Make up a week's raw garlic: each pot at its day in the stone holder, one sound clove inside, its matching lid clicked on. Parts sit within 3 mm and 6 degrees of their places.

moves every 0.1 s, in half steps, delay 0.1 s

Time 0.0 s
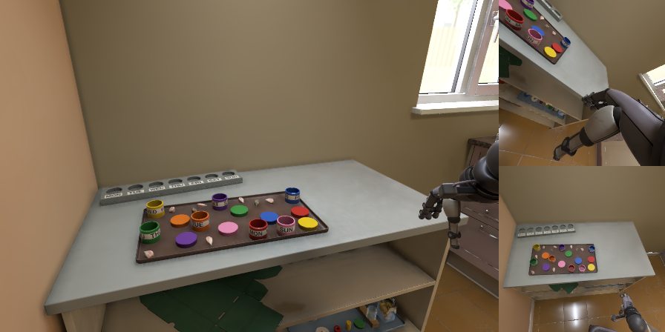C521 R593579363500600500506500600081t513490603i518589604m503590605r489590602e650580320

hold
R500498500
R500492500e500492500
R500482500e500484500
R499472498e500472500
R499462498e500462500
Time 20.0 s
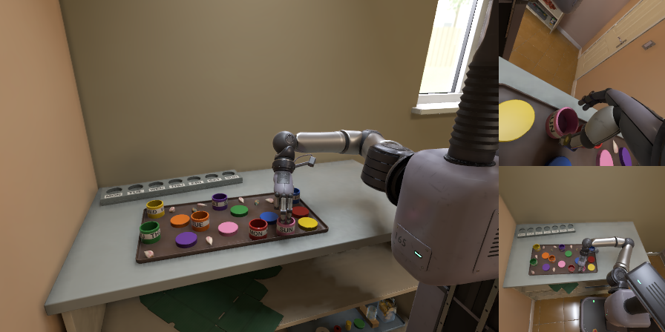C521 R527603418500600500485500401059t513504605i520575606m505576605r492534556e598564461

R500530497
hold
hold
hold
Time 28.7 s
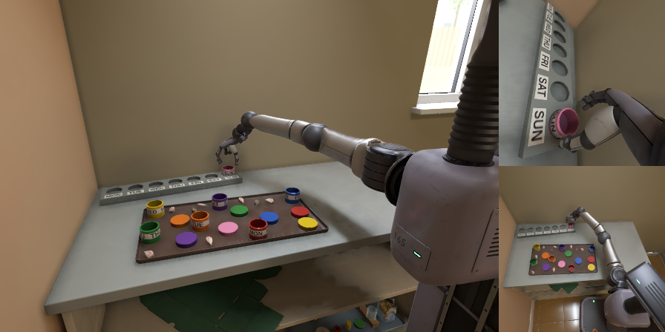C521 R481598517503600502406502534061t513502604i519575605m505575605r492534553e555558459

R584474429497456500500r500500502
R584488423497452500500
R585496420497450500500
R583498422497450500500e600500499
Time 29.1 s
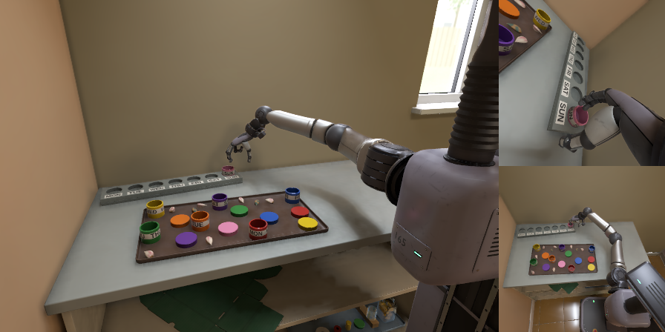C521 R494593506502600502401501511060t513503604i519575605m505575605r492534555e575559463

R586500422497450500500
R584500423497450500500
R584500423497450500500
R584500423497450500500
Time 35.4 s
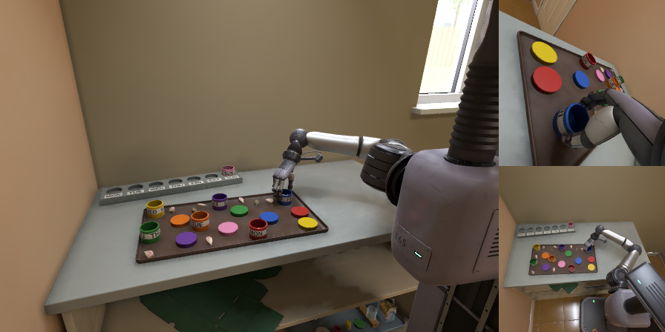C521 R532609464500600500432500427047t512508604i520567605m505567605r492534555e613569454

R499470498t501513499i500493499m500494499
R497446500500502500500r500500498
R493428504500504500500r500500498
R477418516500516500500
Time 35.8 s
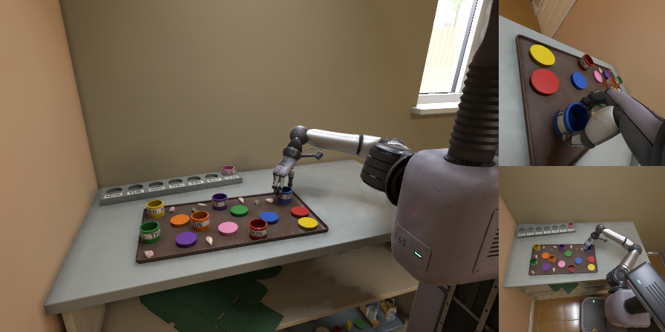C521 R532605464500600500432500427045t513509604i520567605m505567605r492534552e613568454

R459422529500528500500r500500498
R443442541500540500500
R433464547500546500500r500501498
R431482551500550500500
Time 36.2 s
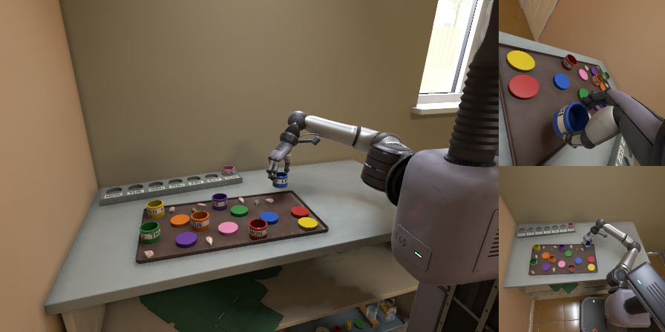C521 R526593468500600500423500436045t513509604i520567605m505567605r492534550e609564457

R429492553500550500500
R431496551500550500500r500501499
R431498551501550502500
R431500551501550502500
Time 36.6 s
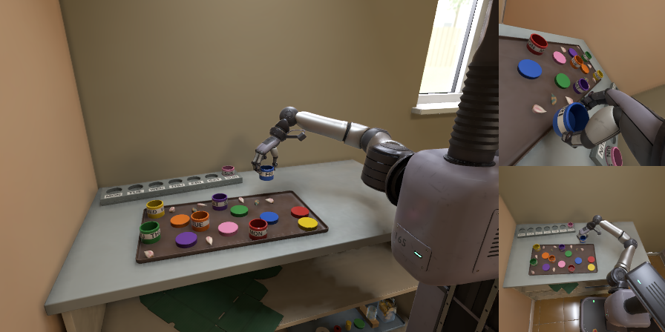C521 R515591477500600499408500460045t513509604i520567605m505567605r492535548e601562460

R431500551503550500500
R429500553503550500500r500501499
R429498553503550500500
R429498553501550502500
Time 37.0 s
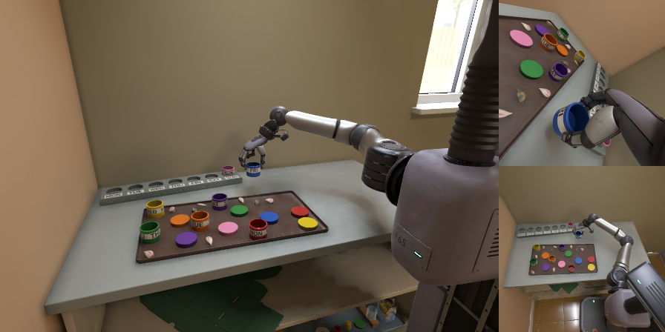C521 R504591486500600500401500488045t513509604i520567605m505567605r492536548e593559462

R431498551501550502500
R430498550500550500500
R430498550500550500500
R430498550501550502500
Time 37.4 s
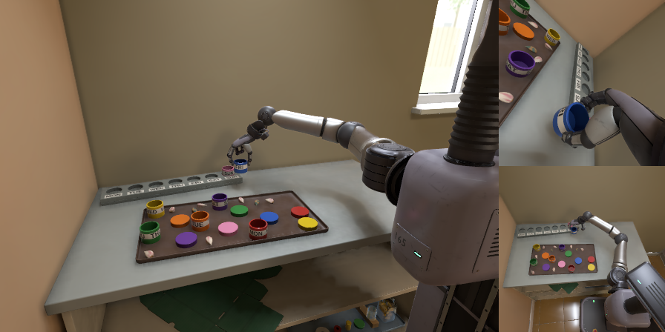C521 R492591495500600499401500517045t513509604i520567605m505567605r492536547e583557463

R431500551503550500500
R431498551503550500500
R432498550502550499500
R437498546502546499500
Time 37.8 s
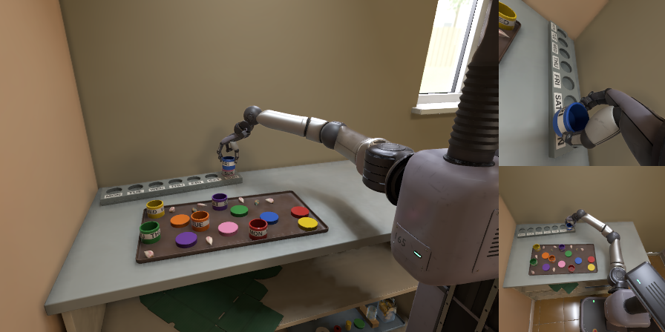C521 R482591503500600499409500541045t513509604i520567605m505567605r492536547e568557463

R446498542501540502500
R459498531501530502500
R471496521503522500500
R485496510
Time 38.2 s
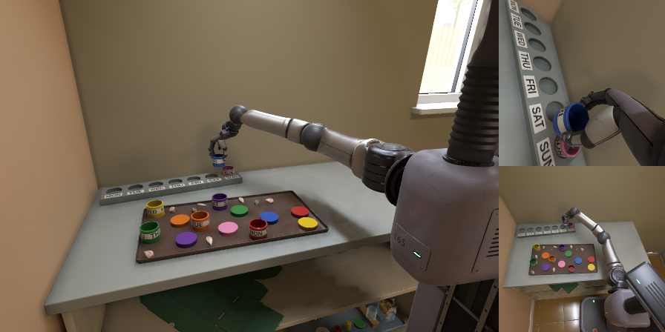C521 R471591511500600499423500564045t513509604i520567605m505567605r492536547e553557458

hold
R500498500
hold
hold
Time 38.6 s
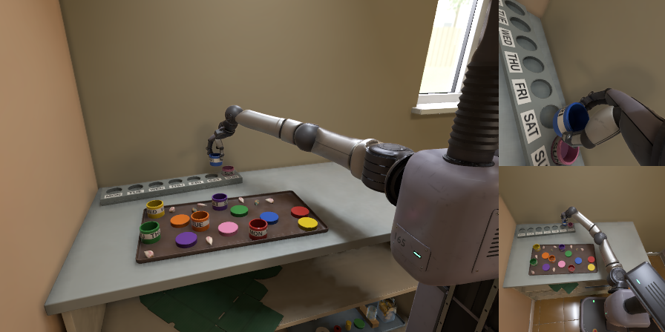C521 R469591513500600500427500568045t513509604i520567605m505567605r492536547e548557456

hold
hold
hold
R505498496
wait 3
